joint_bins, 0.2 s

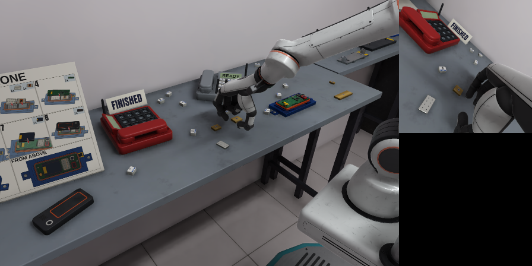R joints -14 -14 138 -32 25 28, 500 92 31, 0 -1 -100, 100 -1 0, 21, tips 24 37 154, 24 97 156, 9 61 105, -14 57 94, -31 56 85. Torso joints 385. Base. Camera -55 822 616, 57 -59 -56, -71 -71 2

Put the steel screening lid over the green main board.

103 129 131 95 134 173 40 128 128 128 128 128 128 128 128 128 128 128 128 128 128 128 128 128 128 128
